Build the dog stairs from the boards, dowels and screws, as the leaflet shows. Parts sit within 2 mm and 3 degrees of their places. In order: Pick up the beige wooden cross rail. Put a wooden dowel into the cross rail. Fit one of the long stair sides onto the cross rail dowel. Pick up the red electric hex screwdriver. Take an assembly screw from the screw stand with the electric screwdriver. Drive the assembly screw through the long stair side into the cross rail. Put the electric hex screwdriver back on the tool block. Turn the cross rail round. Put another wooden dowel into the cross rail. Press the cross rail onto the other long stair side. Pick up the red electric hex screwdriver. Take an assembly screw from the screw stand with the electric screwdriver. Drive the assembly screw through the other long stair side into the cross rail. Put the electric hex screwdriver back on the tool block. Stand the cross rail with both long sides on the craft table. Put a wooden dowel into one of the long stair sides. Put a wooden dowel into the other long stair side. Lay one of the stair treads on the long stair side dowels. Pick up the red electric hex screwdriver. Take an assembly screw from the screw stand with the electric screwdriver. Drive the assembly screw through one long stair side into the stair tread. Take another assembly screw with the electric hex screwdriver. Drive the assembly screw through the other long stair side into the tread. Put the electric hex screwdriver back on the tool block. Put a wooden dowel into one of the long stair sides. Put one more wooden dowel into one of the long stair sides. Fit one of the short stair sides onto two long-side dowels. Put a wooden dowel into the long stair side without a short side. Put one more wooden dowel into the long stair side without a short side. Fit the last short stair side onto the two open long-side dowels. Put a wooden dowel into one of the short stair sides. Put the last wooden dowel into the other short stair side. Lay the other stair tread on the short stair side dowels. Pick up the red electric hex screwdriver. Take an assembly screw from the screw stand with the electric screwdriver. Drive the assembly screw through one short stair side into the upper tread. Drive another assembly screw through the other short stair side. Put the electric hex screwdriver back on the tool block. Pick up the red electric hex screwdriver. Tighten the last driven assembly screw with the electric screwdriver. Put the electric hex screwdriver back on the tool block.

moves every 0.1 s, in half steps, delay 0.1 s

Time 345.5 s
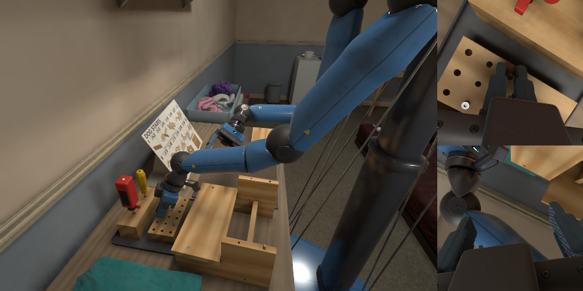C531 R500610408457539419580558486094e605581461 L448655388458590493483500599006e543571369

hold
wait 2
L501478502
L501456502500502500500
L507450501500508500500
L513456500502516499500
